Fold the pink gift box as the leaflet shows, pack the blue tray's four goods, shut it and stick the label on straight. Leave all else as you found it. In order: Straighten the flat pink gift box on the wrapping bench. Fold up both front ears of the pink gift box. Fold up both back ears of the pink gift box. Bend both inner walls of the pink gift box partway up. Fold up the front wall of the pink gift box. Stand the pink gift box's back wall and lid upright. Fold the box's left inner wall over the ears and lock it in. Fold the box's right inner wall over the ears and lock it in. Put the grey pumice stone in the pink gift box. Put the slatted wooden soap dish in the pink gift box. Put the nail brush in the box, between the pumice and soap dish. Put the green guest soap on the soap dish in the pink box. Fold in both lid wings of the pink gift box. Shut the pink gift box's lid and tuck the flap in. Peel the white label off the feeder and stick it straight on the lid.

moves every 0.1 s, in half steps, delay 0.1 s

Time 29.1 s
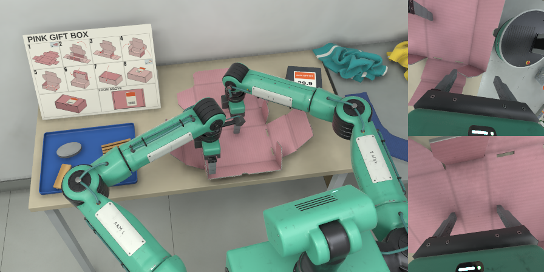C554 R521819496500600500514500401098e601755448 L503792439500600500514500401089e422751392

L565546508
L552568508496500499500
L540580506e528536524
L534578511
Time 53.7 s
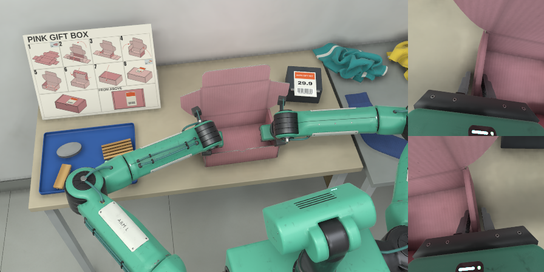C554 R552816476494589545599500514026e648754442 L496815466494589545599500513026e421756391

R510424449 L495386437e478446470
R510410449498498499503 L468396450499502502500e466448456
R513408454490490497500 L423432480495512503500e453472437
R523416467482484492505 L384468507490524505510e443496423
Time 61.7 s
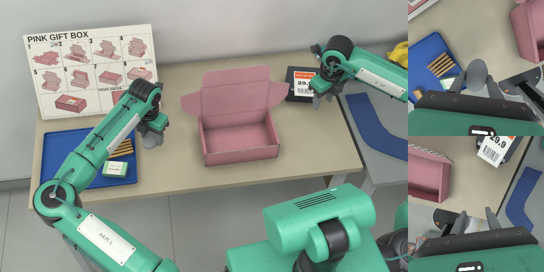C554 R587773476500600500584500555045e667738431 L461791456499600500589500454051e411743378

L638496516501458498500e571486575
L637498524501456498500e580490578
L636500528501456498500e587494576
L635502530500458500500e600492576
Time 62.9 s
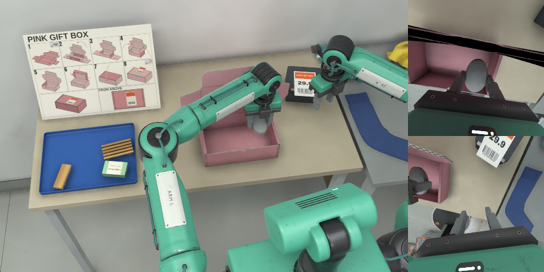C554 R587773477500600500584500555045e666738431 L543795472500600499599501514051e468740415

hold
hold
hold
hold
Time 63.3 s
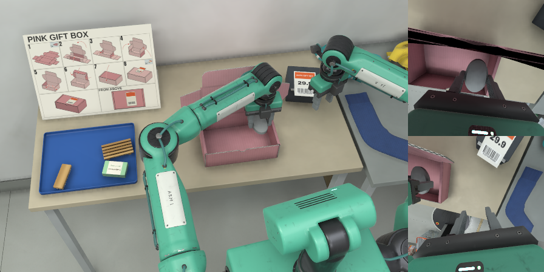C554 R587773476500600500584500555045e666738431 L542795473500600500599500514051e468741415

L496498499
hold
hold
hold
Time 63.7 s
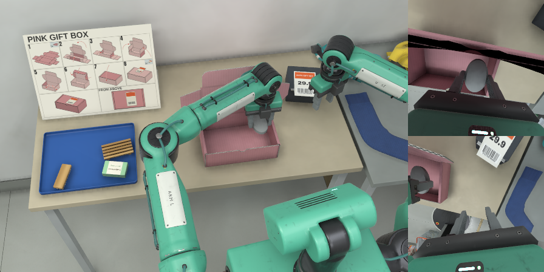C554 R587773476500600500584500555045e667738431 L542795473500600500599500514051e468741415

L494534505e503514503
L490570512500502500500
L491588510
L495584503
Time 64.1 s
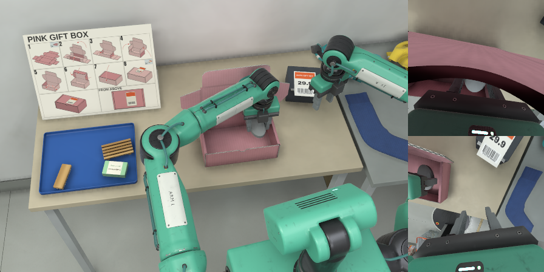C554 R587773476500600500584500555045e666738431 L541805475500600500599500513051e468744416

L499564497
L499540496
L499516497
L499504497
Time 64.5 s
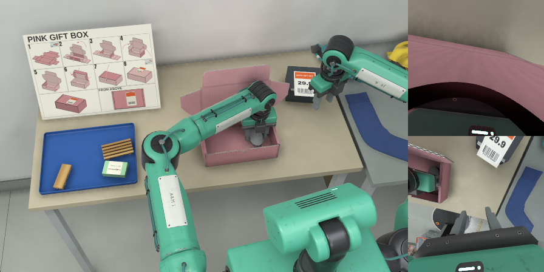C554 R587773476500600500584500555045e666738431 L541817475500600500599500513051e468752417

hold
hold
L499498497500500500508
hold
hold
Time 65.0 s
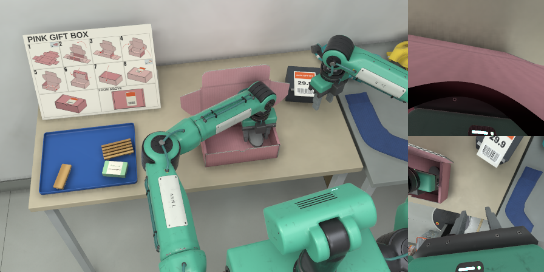C554 R587773476500600500584500555045e666738431 L541818475500600500599500513059e468752417

hold
L499468497e503480499
L499412497e503454497
L485376495e490440491
L460376487e471442485
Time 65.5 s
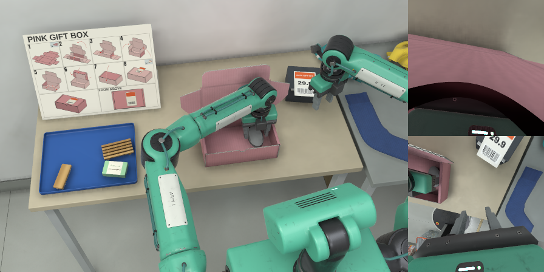C554 R587773477500600500584500555045e666738431 L541810475500600500599500513059e468748416

L423410478500492500500e439454474
L390452471500480500500e407474462
L370486467500462500504e393492454
L364498465500446500500e390498444
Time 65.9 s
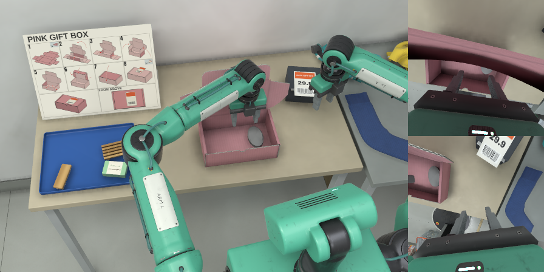C554 R587773476500600500584500555045e666738431 L527791471500600500598500520059e455737410

L367500464500436500506e397500440
L367500464498432499500e405500436
L362502465498432499504e410504432
L362502465500434500500e416504427
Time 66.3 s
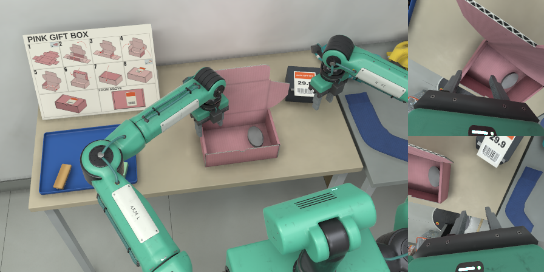C554 R587773476500600500584500555045e667738431 L498791465500600501580500560066e432737398

L364504472500434500503e427506431
L363506482500434500500e440508437
L363512495497432501504
L364516505497432501500
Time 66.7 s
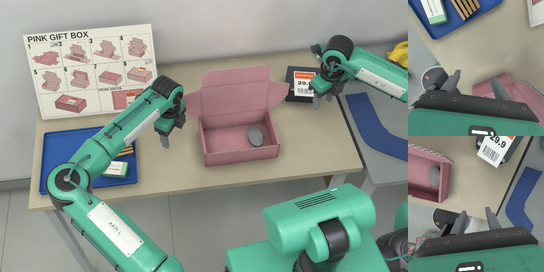C554 R587773476500600500584500555045e667738431 L469792459500600501542499591073e415737382

L365520514500434500500
L364520518502434501500e480514477
L375534517501442503500e489514488
L392558516499454502500e494528498
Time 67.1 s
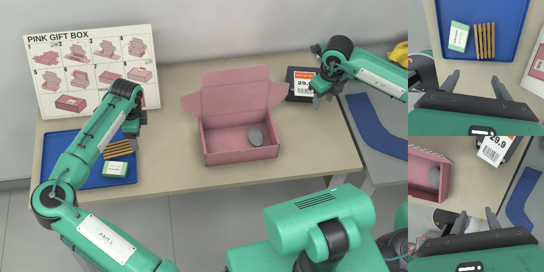C554 R587773476500600500584500555045e667738431 L440796462501600500494500600077e409741374

L426560510500470500500e497530503
L465532504
hold
hold
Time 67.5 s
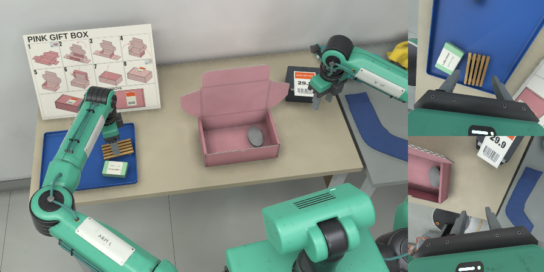C554 R586773477500600500584500555045e667738431 L423807465501600500470501595077e407745372

hold
hold
hold
L503498499
L504498499
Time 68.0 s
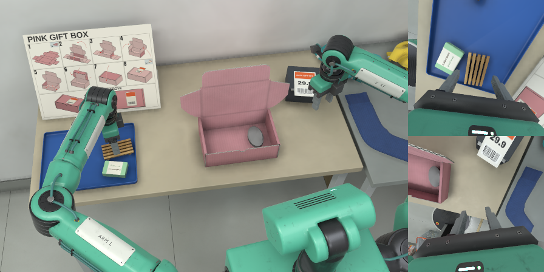C554 R587773476500600500584500555045e667738431 L424806465500600500471500596077e407745372

hold
hold
hold
L506522500
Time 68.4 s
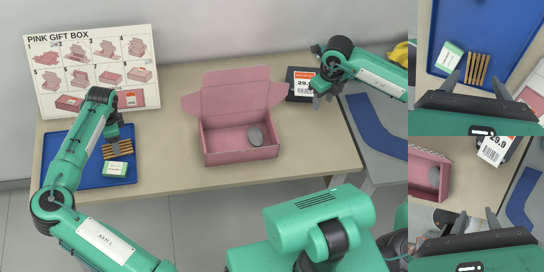C554 R587773476500600500584500555045e667738431 L424806465500600500471500596077e407745373

L510546501500502500500
L508552501
L503540499
L501522496
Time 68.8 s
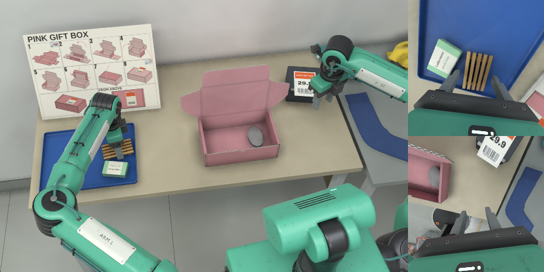C554 R587773477500600500584500555045e667738431 L426815466500600500472500596077e407749374

hold
hold
L500496500501500503497
hold
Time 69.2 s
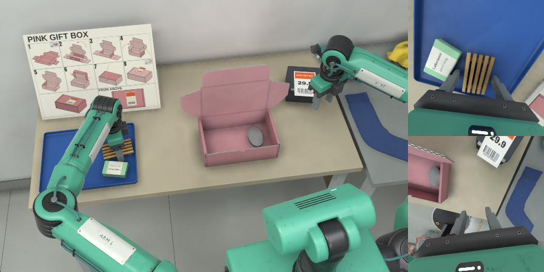C554 R587773476500600500584500555045e667738431 L426817465500600500472500596077e407750374

L501498498500500500497
hold
L501498498500500500497
hold
